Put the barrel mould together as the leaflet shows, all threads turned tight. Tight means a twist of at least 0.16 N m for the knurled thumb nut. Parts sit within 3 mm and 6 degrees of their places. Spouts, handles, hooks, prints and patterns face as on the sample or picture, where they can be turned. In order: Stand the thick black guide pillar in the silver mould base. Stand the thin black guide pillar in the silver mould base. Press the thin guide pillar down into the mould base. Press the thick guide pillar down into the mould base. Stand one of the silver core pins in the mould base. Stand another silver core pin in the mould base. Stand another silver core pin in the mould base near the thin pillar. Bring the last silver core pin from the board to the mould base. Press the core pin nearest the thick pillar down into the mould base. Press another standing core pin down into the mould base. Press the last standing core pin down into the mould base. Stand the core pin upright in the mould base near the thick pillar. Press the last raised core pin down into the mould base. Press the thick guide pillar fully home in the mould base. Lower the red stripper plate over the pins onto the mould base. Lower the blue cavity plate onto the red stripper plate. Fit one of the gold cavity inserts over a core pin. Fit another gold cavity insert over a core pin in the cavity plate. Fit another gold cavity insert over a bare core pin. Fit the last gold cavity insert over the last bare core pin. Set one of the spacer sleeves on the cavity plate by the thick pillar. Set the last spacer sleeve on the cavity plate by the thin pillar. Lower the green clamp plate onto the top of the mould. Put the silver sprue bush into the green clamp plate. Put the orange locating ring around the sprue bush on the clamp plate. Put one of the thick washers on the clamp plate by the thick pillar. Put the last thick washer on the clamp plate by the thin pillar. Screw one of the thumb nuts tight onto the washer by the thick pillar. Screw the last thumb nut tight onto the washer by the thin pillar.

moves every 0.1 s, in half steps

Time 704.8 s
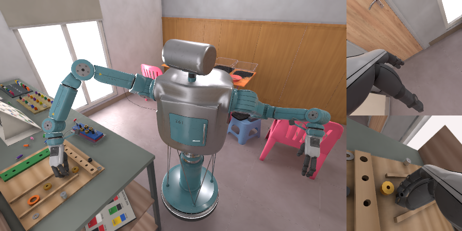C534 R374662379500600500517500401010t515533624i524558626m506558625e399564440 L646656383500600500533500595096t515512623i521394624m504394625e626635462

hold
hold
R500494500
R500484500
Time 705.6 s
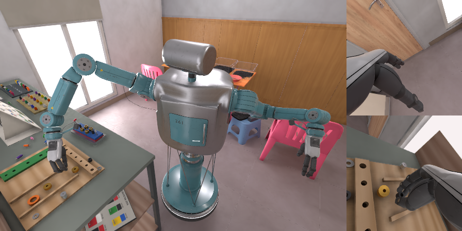C534 R374654381500600500517500401010t515532624i524557625m507558625e401557443 L646656382500600500533500595096t515512623i521394624m504394625e626635462

R519456576
R521470591500500500500t502511497
R524480597t502512497i498494498m499494498
R525484599t502513496
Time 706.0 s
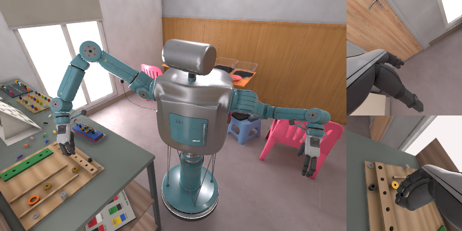C534 R378646399500600499517499401010t515532624i524557625m507558625e406548458 L646656383500600500533500595096t515512623i521394624m504394625e626635462

R525484599500500500500m499494497
R523486600m500494497
R523486600
R523486600500498497500
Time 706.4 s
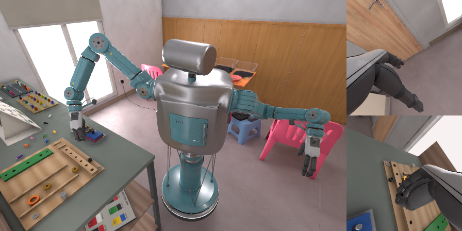C534 R384643420500600498516498401010t516533624i524558626m506557625e413542474 L646656383500600500532500595096t515512623i521394624m504394625e626635462

R523490593e537480542
R518496581
R513506559
R508512538
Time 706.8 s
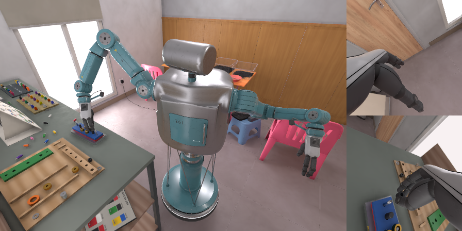C534 R388642437500600498517498401010t516533624i524558626m506557625e419540482 L646656383500600500532500595096t515512623i521394624m504394625e626635462

R504510517
hold
hold
R500500500
hold
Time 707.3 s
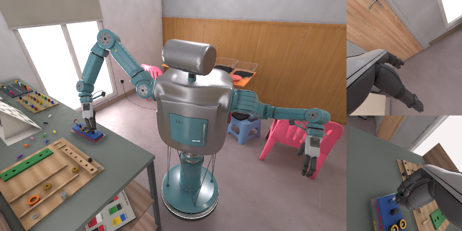C534 R388643439501600498517498402010t516533624i524558626m506557625e419540483 L646656383500600500533500595096t515512623i521394624m504394625e626635462

R500504503500502500500
R500508503499502498500
R500510503
R498512501
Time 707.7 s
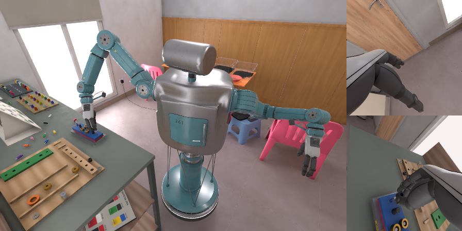C534 R388645439501600498516498401010t516533624i524558626m506557625e418541484 L646656383500600500533500595096t515512623i521394624m504394625e626635462

R500512500t500512497
R500510500
R500506500
hold
